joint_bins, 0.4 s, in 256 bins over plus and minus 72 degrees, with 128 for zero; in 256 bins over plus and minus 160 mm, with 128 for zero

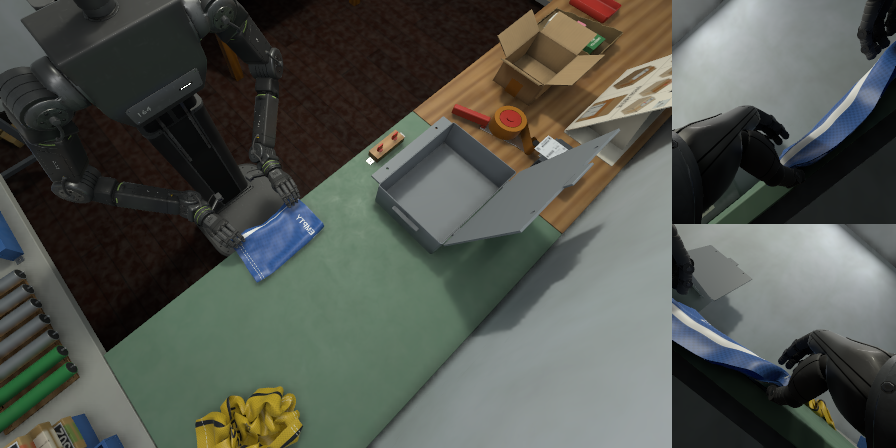R joints -15 26 -42 100 -112 -42 125, 402 -92 27, 83 15 -53, 52 9 85, 34, tips 13 18 104, 17 63 105, 3 66 105, -11 63 102, -23 64 92. L joints -13 28 -46 97 -112 -46 127, 401 97 14, 84 -14 -53, -52 9 -85, 44, tips 13 -9 105, 17 -66 106, 3 -66 105, -11 -66 102, -23 -68 92. Torso joints 780. Base. Camera 821 -70 951, -26 23 -94, 67 74 -1

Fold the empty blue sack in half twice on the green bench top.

127 129 128 129 128 128 128 125 128 128 128 128 128 128 128 128 128 127 129 128 127 128 128 126 129 128 131 129 128 126 123 128 126 128 128 129 128 128 127 128 128 127 128 129 128 128 128 128 128 128
